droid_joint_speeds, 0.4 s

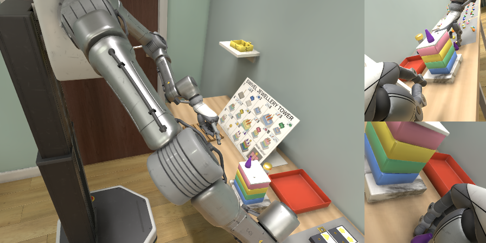R joints 24 68 -74 62 -11 21 76, 532 -544 822, 0 0 -100, 86 50 0, 13, tips 16 35 135, 26 64 136, 7 63 136, -11 44 71. L joints 46 24 -90 100 7 -36 65, 474 -142 909, -2 -24 -97, -59 78 -19, 0, tips 27 -85 102, 31 -119 131, 5 -44 71, -11 -41 63. Torso joints 911. Base. Camera 82 -842 1550, 30 76 -58, 94 -33 6

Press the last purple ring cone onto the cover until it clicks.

[0.01, 0.04, -0.01, 0.05, -0.01, -0.01, 0.03, 1.00, 0.005, 0.033, -0.005, -0.002, -0.018, -0.005, 0.000, 0.001, -0.003, 0.000, 0.000, -0.008, 0.00, 0.00, 0.00, 0.00, 0.00, 0.00, 0.00, 1.00, 0.000, 0.000, 0.000, 0.000, 0.000, 0.000, 0.000, 0.000, 0.000, 0.000, 0.000, 0.000, 0.000, 0.000, 0.000, 0.000]
